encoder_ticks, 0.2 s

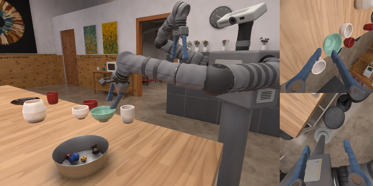R joints 120 41 -67 119 -105 146 -147, 301 -158 351, 0 0 -100, 0 -100 0, 124. L joints 87 10 -77 60 -111 78 -135, 707 -83 133, 25 -51 -82, 25 -79 57, 37. Camera 766 686 367, -25 -94 -24, -97 26 -1
3417,2514,1283,3403,858,3710,379,124,3043,2159,1172,2729,782,2934,511,37

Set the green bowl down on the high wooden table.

3418,2514,1282,3403,857,3710,379,124,3085,2230,1177,2854,787,2979,560,77
